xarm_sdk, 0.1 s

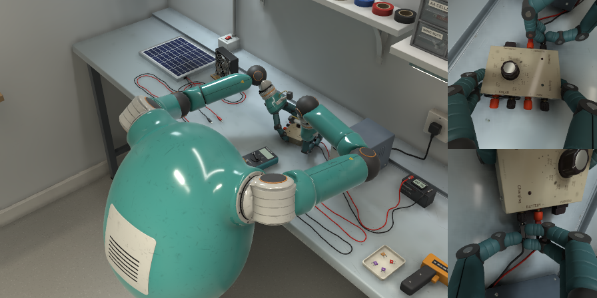R 576 -2 11, 37 6 -93, 91 15 38, 1, tips 0 -9 129, 12 11 130, -12 8 130. L 591 100 22, 14 -66 -74, -98 -20 -1, 103, tips 0 60 146, 12 -60 147, -12 -60 147. Base. Camera -608 -735 1147, 54 54 -65, 70 -72 -1
right.set_servo_cartesian([575.9, -1.6, 11.3, 157.8, -0.1, 99.2])
right.set_gripper_position(8)
right.move_thumb(0.0, -9.2, 129.0)
right.move_index(11.5, 10.6, 130.4)
right.move_middle(-11.5, 7.7, 130.2)
left.set_servo_cartesian([591.4, 100.2, 21.9, -179.3, -42.4, -79.1])
left.set_gripper_position(694)
left.move_thumb(0.0, 60.2, 145.9)
left.move_index(11.5, -59.6, 146.7)
left.move_middle(-11.5, -60.2, 146.5)
base.move(0.0, 0.0, 0.0)

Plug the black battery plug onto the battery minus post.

right.set_servo_cartesian([576.0, -3.6, 11.2, 157.8, 0.0, 99.1])
right.set_gripper_position(0)
right.move_thumb(0.0, 9.6, 113.3)
right.move_index(11.5, -7.9, 119.4)
right.move_middle(-11.5, -7.8, 119.5)
left.set_servo_cartesian([590.9, 101.5, 20.9, -179.7, -42.5, -78.6])
left.set_gripper_position(595)
left.move_thumb(0.0, 36.7, 145.9)
left.move_index(11.5, -39.6, 147.2)
left.move_middle(-11.5, -40.2, 147.0)
base.move(-0.1, 0.2, 0.0)
